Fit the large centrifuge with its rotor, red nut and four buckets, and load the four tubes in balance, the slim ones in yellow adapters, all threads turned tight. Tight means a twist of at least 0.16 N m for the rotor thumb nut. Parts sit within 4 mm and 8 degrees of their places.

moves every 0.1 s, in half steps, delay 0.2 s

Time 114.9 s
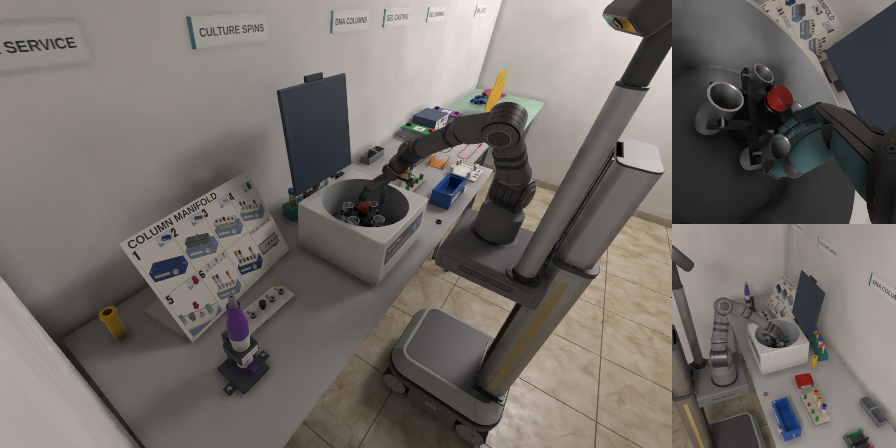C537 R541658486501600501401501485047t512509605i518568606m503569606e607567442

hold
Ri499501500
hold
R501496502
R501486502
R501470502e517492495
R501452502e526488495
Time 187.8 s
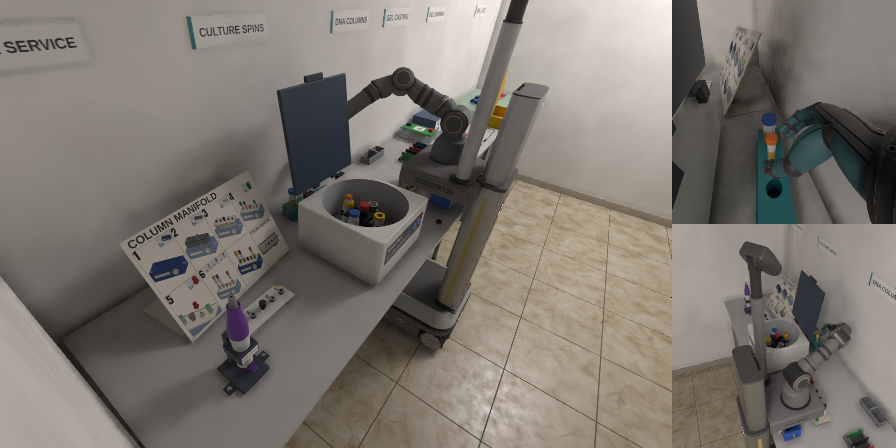C537 R485650531516577439403501475046t513510605i518568605m504569605e570578588

R488518493
hold
hold
hold
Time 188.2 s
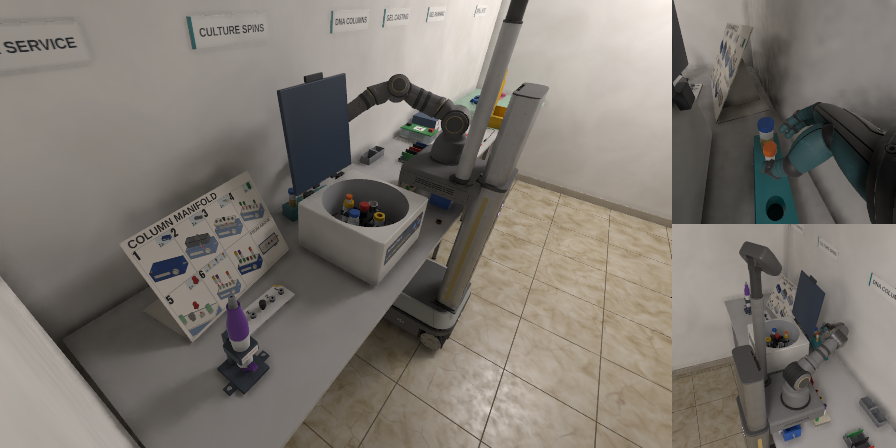C537 R480654527514576437402500479046t513510605i518568605m504569605e567584584

R496506492t500504500i500497500m500498500
R491516484t500506500i500495500m500495500
R491528478i500495500
R495532480t500504500i500496500m500495500
R499530486i500499500m499500500
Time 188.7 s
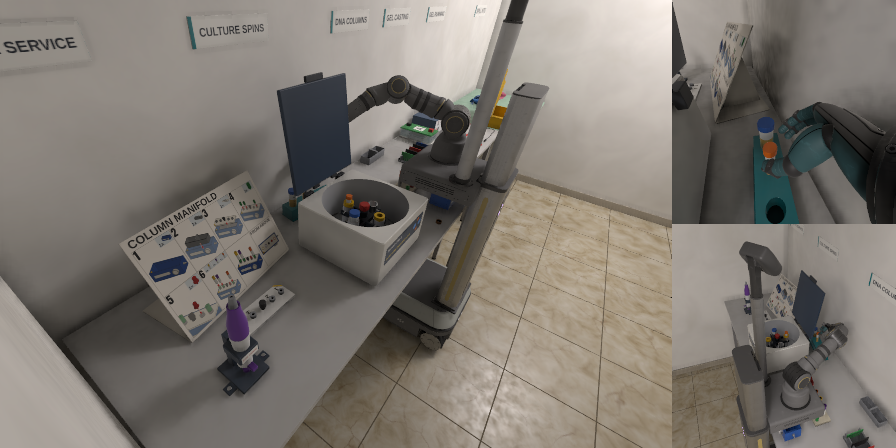C537 R480655526513576437402500479041t513513605i518566605m504567605e566585583

R501524490t500506499i500496500m500498500
R502514496t500501500i500499500m500499500
Rt500506499i500496500m500497500
Rt500498500i500501500m500499500
